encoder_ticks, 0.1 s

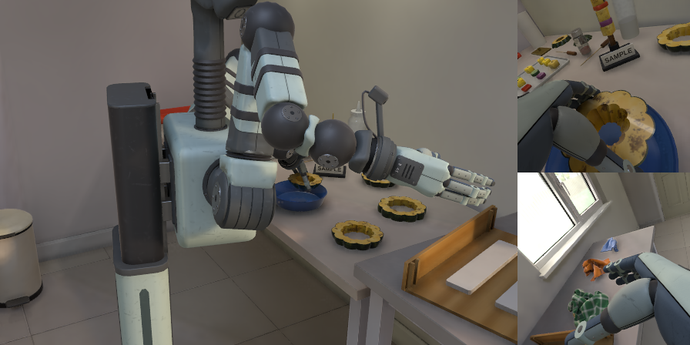R joints 170 -14 -92 142 -72 5 54, 355 -418 439, 92 31 -25, 29 -95 -13, 81, tips 13 -10 103, 18 89 104, 3 90 105, -11 90 102. L joints 136 54 15 131 66 45 63, 422 422 74, 45 -5 -89, -21 -98 -5, 81, tips 13 17 100, 18 -96 100, 4 -93 102, -10 -94 100. Torso joints 596. Base. Camera -136 -1098 747, 24 90 -37, 97 -25 1
3981,1887,1002,3660,1225,2102,2668,81,13,-10,103,18,89,104,3,90,105,-11,90,102,3596,2660,2219,3534,2799,2563,2770,81,13,17,100,18,-96,100,4,-93,102,-10,-94,100,596,0,0,2048

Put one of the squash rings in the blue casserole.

3980,1887,1003,3660,1225,2103,2668,81,13,-10,103,18,89,104,3,90,105,-11,90,102,3560,2689,2198,3543,2780,2631,2768,81,13,13,101,17,-90,103,3,-93,103,-10,-91,101,596,0,0,2048
